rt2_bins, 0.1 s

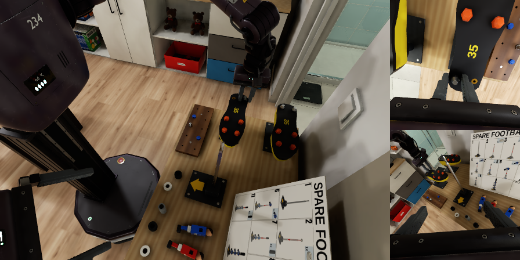R 370 -241 334, 53 64 -56, 56 -76 -32, 110. L 598 273 150, 0 -1 -100, -100 -7 0, 24. Base. Camera 551 -282 669, -15 57 -81, 97 25 0

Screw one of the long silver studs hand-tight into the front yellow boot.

0 128 128 128 128 128 128 0 128 128 128 128 128 173 199 128 128 128
